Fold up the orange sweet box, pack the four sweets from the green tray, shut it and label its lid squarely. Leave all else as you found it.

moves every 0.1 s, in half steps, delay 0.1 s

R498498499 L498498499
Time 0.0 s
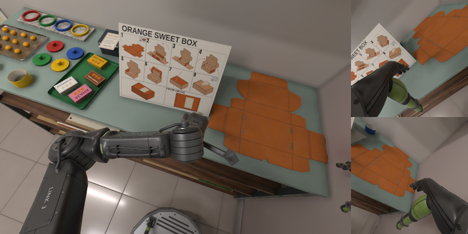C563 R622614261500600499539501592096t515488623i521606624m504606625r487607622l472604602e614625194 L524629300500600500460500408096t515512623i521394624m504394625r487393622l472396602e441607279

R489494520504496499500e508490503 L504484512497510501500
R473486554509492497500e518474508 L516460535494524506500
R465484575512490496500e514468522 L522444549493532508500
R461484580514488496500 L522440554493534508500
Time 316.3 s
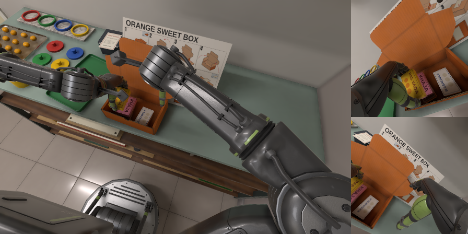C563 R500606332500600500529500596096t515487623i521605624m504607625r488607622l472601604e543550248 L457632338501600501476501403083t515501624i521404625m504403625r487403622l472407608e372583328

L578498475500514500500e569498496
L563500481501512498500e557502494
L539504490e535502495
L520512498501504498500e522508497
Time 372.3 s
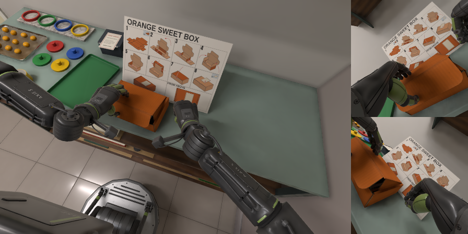C563 R510637323494594534485465593000t514543623i522552626m504550625r488551621l472553609e561584224 L457634333514593535466538414061t515492624i521416625m504415626r487415622l472413609e373585328

Rt500501499 L500494506497500501500t500495500
hold
L498496499500500500500
hold
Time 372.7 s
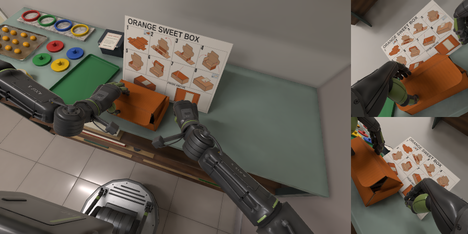C563 R510637323494594534485465593000t514543623i521552626m504550625r488551621l472553609e561584224 L457633334513594533466535413060t515491624i521416625m504415626r487415622l472413609e372584328

Lt501497500
Lt501498500i500505500m500505500r500505500l500505500
L498500499500500500500t500499500
Lt501500500i500505500m500505500r500505500l500505500
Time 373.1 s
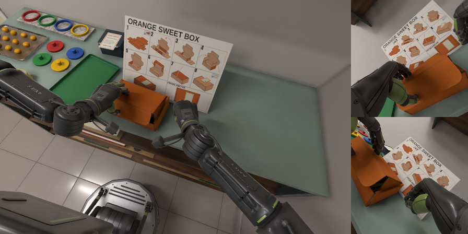C563 R510637323494594534485465593000t514543623i521552626m504550625r488551621l472553609e561584224 L457633334513594533466535413057t515490624i521418626m504418626r487418622l473416609e372584328

L498500499t500496500i500500499m500500499r500504500l500504500
Lt500491500i500501500m500500499
L496500499498500499500i500501500
L497498501i500503500m500502500r500502500l500502500
L499496502t501493500i500504500m500503500r500503500l500502500
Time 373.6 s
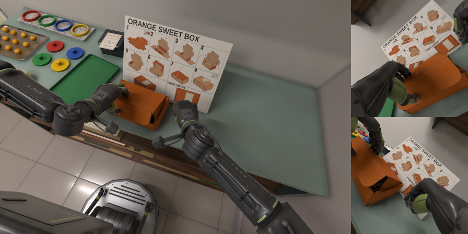C563 R510637323494594534485465593000t514543623i521552626m504550625r488551621l472553609e561584224 L457633334513594532466534413053t515487625i521420625m504419625r487423622l473421609e372584328

L499494502499500502500t501493499i500505500m500503500l500503500
L499494502497500501500m500503500r500503500
L499494504t500493499i500504500m500503500r500503500l500503500
L497494503t500493500m500503500r500503500
